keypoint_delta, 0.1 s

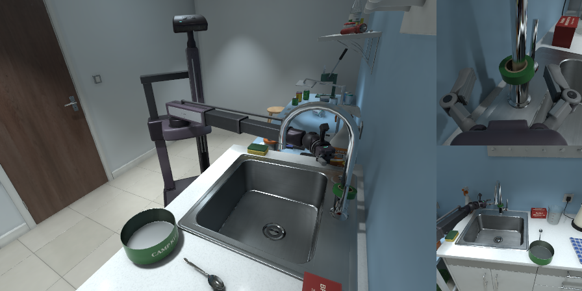R 356 380 603, 3 -5 -100, -100 0 -3, 70. Camera 525, -4 43 90, 100 8 0

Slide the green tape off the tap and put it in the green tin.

R500525500500496500500496500
